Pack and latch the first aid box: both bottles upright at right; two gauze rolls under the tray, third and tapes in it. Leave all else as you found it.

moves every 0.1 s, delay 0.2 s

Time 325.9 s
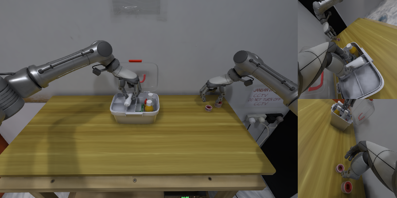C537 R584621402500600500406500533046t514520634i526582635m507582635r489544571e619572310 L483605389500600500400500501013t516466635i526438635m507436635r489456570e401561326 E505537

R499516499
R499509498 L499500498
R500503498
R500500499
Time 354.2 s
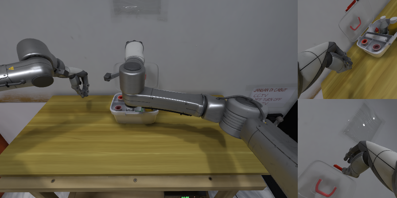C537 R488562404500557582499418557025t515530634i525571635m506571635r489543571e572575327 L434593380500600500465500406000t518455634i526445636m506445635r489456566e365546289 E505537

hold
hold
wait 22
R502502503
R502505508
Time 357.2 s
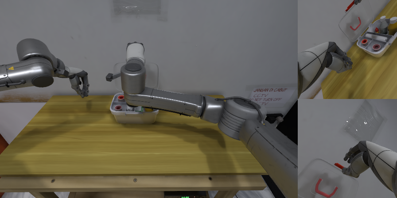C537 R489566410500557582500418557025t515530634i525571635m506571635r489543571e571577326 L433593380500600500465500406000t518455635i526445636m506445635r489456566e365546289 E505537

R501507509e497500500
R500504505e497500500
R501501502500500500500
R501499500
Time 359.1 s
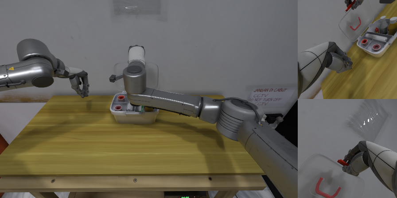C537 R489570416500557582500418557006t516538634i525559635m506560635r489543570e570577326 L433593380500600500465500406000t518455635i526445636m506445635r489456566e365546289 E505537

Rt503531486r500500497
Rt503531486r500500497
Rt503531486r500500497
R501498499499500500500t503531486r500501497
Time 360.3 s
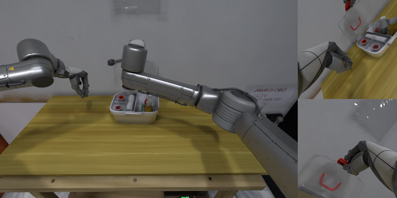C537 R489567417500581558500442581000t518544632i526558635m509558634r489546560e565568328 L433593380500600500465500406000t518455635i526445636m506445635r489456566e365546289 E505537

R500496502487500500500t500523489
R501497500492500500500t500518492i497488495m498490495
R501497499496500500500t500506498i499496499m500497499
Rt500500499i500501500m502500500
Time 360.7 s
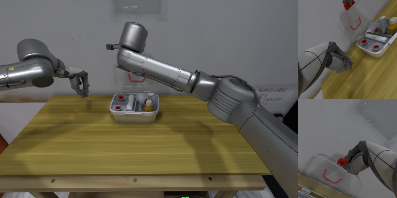C537 R489567417500591541500459591000t518543632i525557635m507558634r489547560e561561329 L434593380500600500465500406000t518455634i526445636m506445635r489456566e365546289 E505537

Rt500499500m501501500
Ri500501500m501501500
Ri500501500m501501500
Rt500500499i500502500m501501500
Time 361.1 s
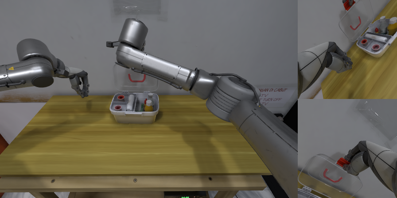C537 R489567417500592540500460592002t517541633i526559635m508559634r489547560e561561329 L434593380500600500465500406000t518455634i526445636m506445635r489456566e365546289 E505537

hold
hold
hold
Rt500501500
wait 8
Rt500501500
hold
Rt500502500
hold
Rt500502499
Rm499500499
hold
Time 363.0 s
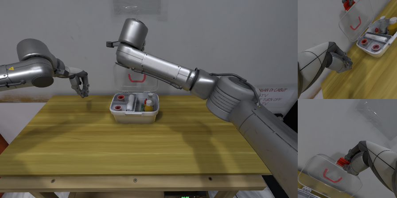C537 R489567417500592540500460592003t517542632i526561635m509561634r489547560e561561329 L434593380500600500465500406000t518455635i526445636m506445635r489456566e365546289 E505537

hold
Rt500502499
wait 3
Ri500499500
Rt500502499m501499500
hold
hold
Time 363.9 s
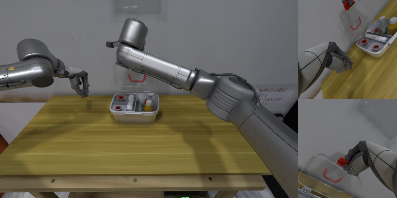C537 R489567417500592540500460592003t517542631i526561635m509561634r489547560e561561329 L434593380500600500465500406000t518455634i526445636m506445635r489456566e365546289 E505537

Rt501503499
hold
Ri500499499
Rm499499499
hold
Rt500500501i500501500m499499500r500499502
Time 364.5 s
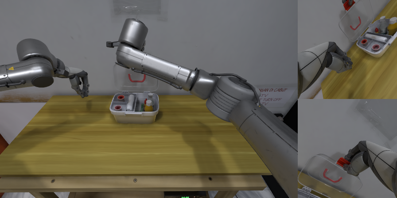C537 R489567417500592540500460592002t517542631i526561635m510561634r489547560e561561329 L434593380500600500465500406000t518455635i526445636m506445635r489456566e365546289 E505537

Rt499497502i499500500m498500501r500496511
Rt499501500i499498499m498498500r500497508
Rt499502499m498499499r500500501
Rt499497502i501503501m499504501r500500503
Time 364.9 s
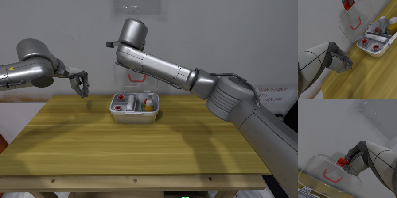C537 R489567417500592540500460592004t517540633i525561635m508561634r489544567e561561329 L434593380500600500465500406000t518455635i526445636m506445635r489456566e365546289 E505537

Rt499496502i501504501
Rt499496502
hold
Rt500499500
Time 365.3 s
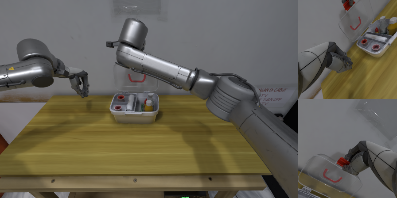C537 R489567417500592540500460592011t516537635i526564635m506564635r489543571e561561329 L434593380500600500465500406000t518455634i526445636m506445635r489456566e365546289 E505537

Rt500501500
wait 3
R501500492503500500500
R500500483507500500500
R500501471511500500500
R499501460515500500500t500498500i500501500m500501500e519522497
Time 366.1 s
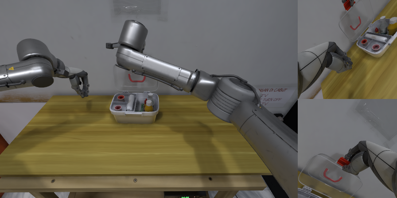C537 R489567414500590545500455590010t516538635i526564635m506564635r489543571e563563329 L434593380500600500465500406000t518455634i526445636m506445635r489456566e365546289 E505537

R499505453517500500500m500502500e518524496
R500510452517500500500e516528494
R500516453517500500500e512529493
R500521454516501500500e509529492
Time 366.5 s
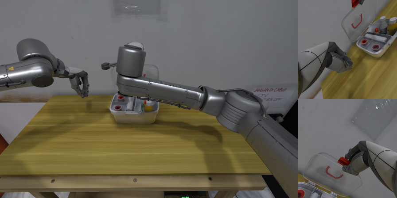C537 R488568397500576565500435576013t516536635i526565635m506566635r489543571e571574327 L433593380500600500465500406000t518455634i526445636m506445635r489456566e365546289 E505537

R500526457512501499500e505527492
R500530461508500499500e502526492
R500534466504500500500e501526491
R500537470e499526490
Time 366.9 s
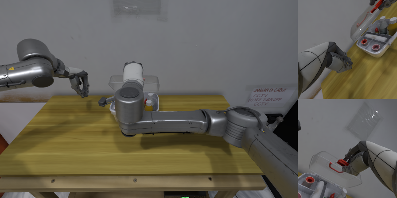C537 R488579379500562578500422562014t516536635i526565635m506566635r489543571e575586324 L433593380500600500465500406000t518455634i526445636m506445635r489456566e365546289 E505537

R500536476e499522491
R500533481
R500529486501500500500
R500526490
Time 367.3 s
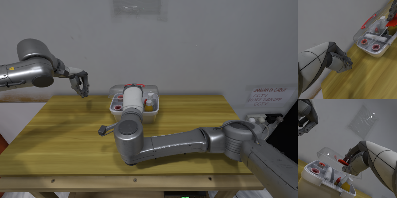C537 R488594369500561579501421561014t516536635i526565635m506566635r489543571e575596320 L433593380500600500465500406000t518455635i526445636m506445635r489456566e365546289 E505537

R501519494
R501512496
R501507497i499500500e499501499
R501506498t500501499 L501499500
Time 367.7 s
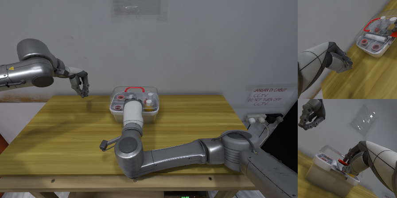C537 R488603366500560580501420560015t516535635i526565635m506566635r489543571e575602317 L433593380500600500465500406000t518455635i526445636m506445635r489456566e365546289 E505537

R501504499m501499500 L505498503500503500500
R501504499 L511496508500506500500
R501503499t500503499 L518494517500511500500
R501502499 L525492524500515500500
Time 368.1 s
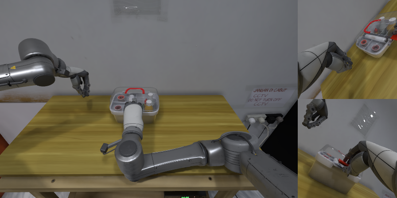C537 R488605366500560580501420560016t516534634i525566635m507566635r489543571e575602317 L435593381500600500462500407000t518455635i526445636m506445635r489456566e366546290 E505537

R501502499 L528491527500517500500
Rt501504499m499499499 L529491527501518500500
R501501499i501500500 L530491527501518500500
R501501499 L530492526501518500500
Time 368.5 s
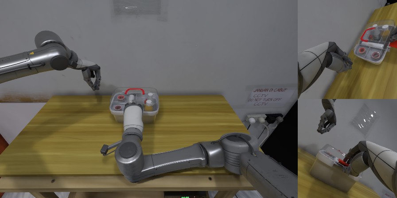C537 R488607365500560580501420560016t516534634i525566635m507566635r489543571e575603316 L446590394500600499440499420000t518455635i526445636m506445635r489456566e376549305 E505537

R501501499i500499499m500498499 L532494524501518500500
R501501499t500504499i499498499r500500499 L534496522501518500500
R501500497t500501500i500499500m500499500 L536498520501518500500
R501497495t500499500i500500501m499500500r500500501 L536501518501518500500e542502526
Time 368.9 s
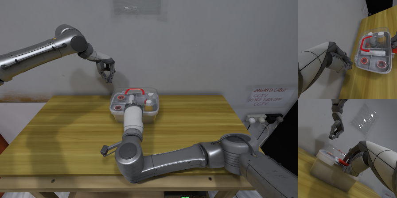C537 R488607365500560580501420560016t516535634i526566635m507567635r489543571e575603316 L460588405500600500420500440000t518455635i526445636m506445635r489456566e391551319 E505537

R501494492t500498500m499500500r500500501 L537503515501518500500
R500491490501500500500t500498500i500501500m500501500 L538503512501518500500
R500487491t500497500i500503499m501502500e498494503 L534503509500517500500
R500484495501500500500t499494500i500507500m501506500e498491504 L528504506500516500500
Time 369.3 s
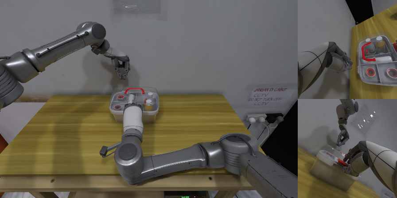C537 R488605362500560580501420560018t516533634i526567636m506568635r489543572e574603316 L476588412500600500407500464000t518455635i526445636m506445635r489456566e409551330 E505537

R501482499501500500500t499492500i500509500m500509500e499491504 L520503504501512500500
R501481503t498490500i500510500m500511500e500491505 L513502502501508500500
R501482507501500500500t498490500i500511500m500511500e500490505
R500485510502500500500t498489500i500511500m500511500e501490505 L502498499
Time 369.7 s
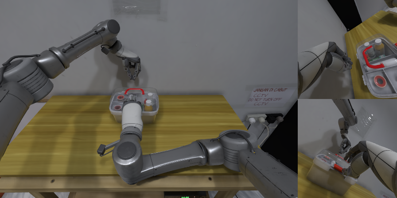C537 R488598362500559581501419559036t514525634i526576635m507577635r489543572e574599318 L485591415501600500402501482000t518455634i526445636m506445635r489456566e423552335 E505537

R498488510t498489500i500511500m500510500
R497492509501500500500t498490500i500510500m500510500
R498496505m500506500 L500499499500501500500
R500498501
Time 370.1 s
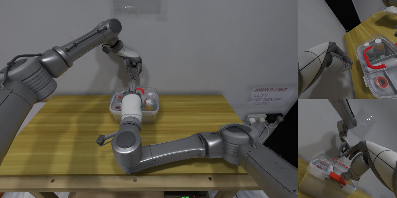C537 R487593366500558582501418558060t512513634i526589636m507589635r489543572e573596319 L485591415501600500401501483000t518455634i526445636m506445635r489456566e424552335 E505537

L501499498
hold
hold
hold
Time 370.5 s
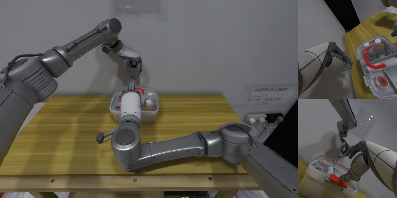C537 R487593367500557582500418557069t512508634i526594636m507593635r489543572e573596319 L485591415501600500401501484000t518455634i526445636m506445635r489456566e424552335 E505537

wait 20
R501501501 L501502498
R502503503 L501506499
R502506504 L501513499
R502508503 L501518500500499501500
R501509500 L501523500
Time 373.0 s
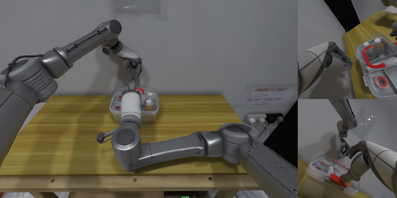C537 R487593368500557582500418557069t512508634i526594636m507593635r489543572e573596319 L485592415501600500401501484000t518455635i526445636m506445635r489456566e424552335 E505537

R501509498 L501525499
R501509499 L501523499
R501509500e502501499 L501519498
R501509501 L501515496
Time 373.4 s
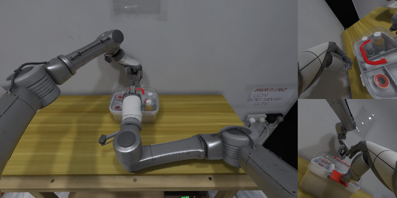C537 R487598369500557582500418557069t512508634i526594636m507593635r489543572e574599318 L485603416500600500401500483000t518455634i526445636m506445635r489456566e424559335 E505537

R501508502 L501511495
R500506502 L501507495
R500505502 L501504496
R501503506t499496500 L500502494
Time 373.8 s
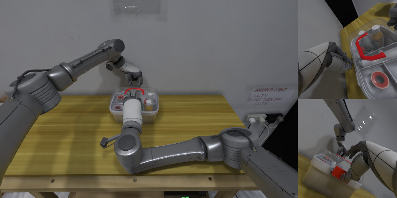C537 R487602370500557582500418557067t512511634i526594636m507593635r489543572e574599318 L485610415500600500401500483000t518455634i526445636m506445635r489456566e423562335 E505537

R501501510t499493500 L500500492
R501500511t499492499 L500499491e492499497
R502501511t499493499 L501500490500500500500
R502502512 L501501489
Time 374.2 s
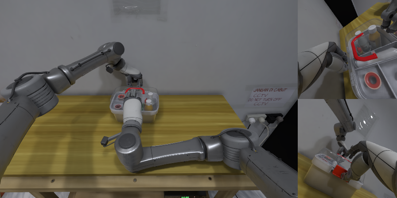C537 R487602372500558582501418558066t512511634i526594636m507593635r489543572e574599318 L485611413500600500402500483000t518455635i526445636m506445635r489456566e421564334 E505537

R502502512t500498501 L502502489t501493498i499504499m500502499
R503503511t500500501 L502503489t501489496i499505498m500504498r500499498
Rt500503501 Lt501490496r500499497
Rt501505501 Lt501491497i500505498m500502499
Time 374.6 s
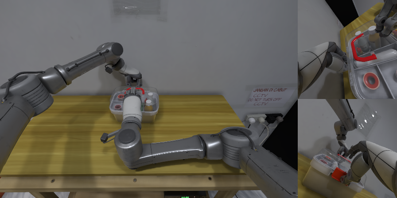C537 R486601374500560580500420560074t511503633i526594636m507593635r489543572e574599318 L485610412500600501402500481000t518455635i525445636m506445635r489456566e418563333 E505537

Rt501507501 Lt501490497i500506498m500503499r500499498
Rt501508501 Lt501489496r500499498
Rt501510501 Lt501491497i500505498m500502499
Rt501507501i500504500m500504500 L503504492t501493497i500504498
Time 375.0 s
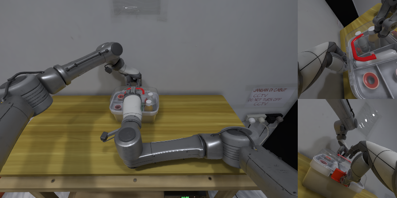C537 R486601374500560580500420560076t511502633i526594636m507593635r489543572e574598319 L485610412500600500402501481000t518454634i524445636m507446634r489455563e418563333 E505537

R503507506t500503502i500507500m500508500 L503504495t500497499i500501499m500499500r500501502
R503509501t500500502i500509500m500509500 L503503499t499503500i501496500m500494501r500501506
R503511495t499498502e502504498 L503501503t499508500i502490501m500491501r500501506
R502512491t499493500m500503500e502505497 L503498506t499508500i501491500m500492500r500501506
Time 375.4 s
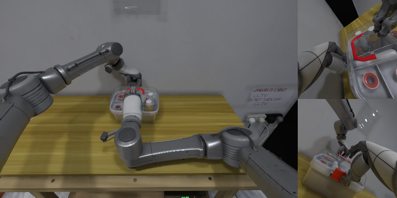C537 R487601373500560580500420560078t511503633i526598636m507597635r489543572e574599318 L485610412500600500402500481000t518455634i524445635m507446635r489454562e418563334 E505537

R501510488t498485499e501507496 L502494507t499508500i501492500m500495500r500501505
R501507483t497477498e501507496 L501489507t500502500i500499500m500499500r500501503
R505499476500500499500t496473497e503505497 L500478504t500502500i500498500m500497500
R510486471498500500500t499492498e505510493 L501465500t499505500i500495500m500494500
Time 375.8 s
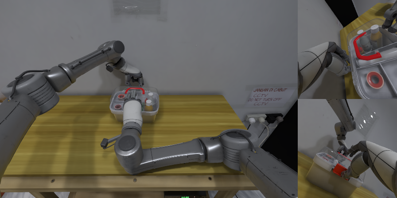C537 R487604368500558581501419558076t512511636i526603636m507603635r489543572e574601317 L485609415500600500402500483011t516463634i526435635m507436635r489456571e424561335 E505537

R521475470495500500500t500502500e511522485 L499456497t499508500i500492500m500491500
R531469474494500500500t501505500e515529480 L495453495t498510500i500490500m500490500
R535468478494500500500e512530478 L486461492500497500500t498511500i500489500m500489500
R534469481495500500500e505529477 L477471488500493500500t499509500i500491500m500491500
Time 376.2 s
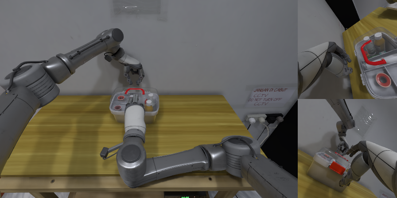C537 R494598357500562578500422562091t510496634i526603636m507604635r489543572e578609311 L484594415500600500402500483024t515469634i526429635m507429635r489457571e423552335 E505537

R529473484495501500500e496526480 L469478486500488500500i500495500
R523478487495501500500e489520485 L467481485500485500500
R516485491496501500500e491511492 L467482484500483500500
R510491494498501500500 L468483484500481500500
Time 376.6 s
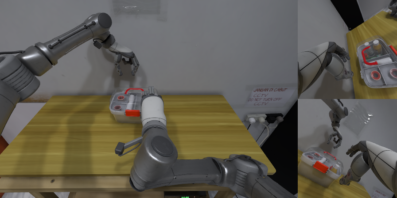C537 R507586349500569572500428569089t510499634i526603636m507604635r489543572e577620303 L474582411499600501405500470044t514479634i526419635m507419635r489457571e407548329 E505537

L471484486499481500500
R502498498 L475486488499483500500
R501499499500500499500 L483490491500487500500
R501499499 L490494494500491500500
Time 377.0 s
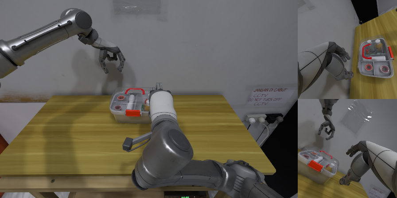C537 R511583348500572570501430572089t510499634i526603636m507604635r489543572e577621303 L462576405499600500415500447045t514480634i526419635m507418635r489457571e395545321 E505537

R501499499500500500500 L496497497
L499498498500499500500
hold
hold
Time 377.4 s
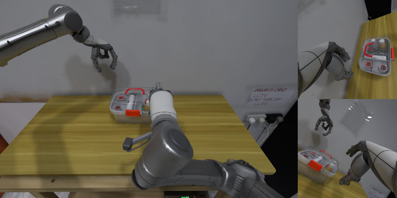C537 R511583348500572570500430572089t510499634i526603636m507604635r489543572e576620303 L456573403500600500423500436045t514480634i526419635m507418635r489457571e389543317 E505537

hold
hold
hold
hold
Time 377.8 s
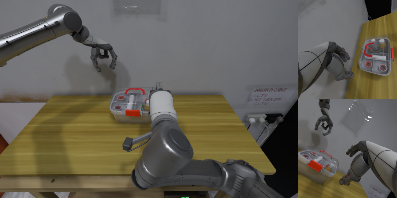C537 R511583347500572570500430572089t510499634i526603636m507604635r489543572e576620303 L456573403500600500423500436045t514480634i526419635m507418635r489457571e389543317 E505537

hold
hold
hold
hold
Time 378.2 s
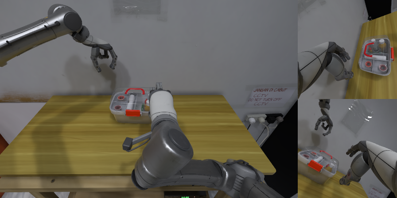C537 R511583347500572570500430572089t510498634i526603636m507604635r489543572e576620303 L456573403500600500423500436045t514480634i526419635m507418635r489457571e389543317 E505537

hold
hold
hold
hold
hold
L501499499
done
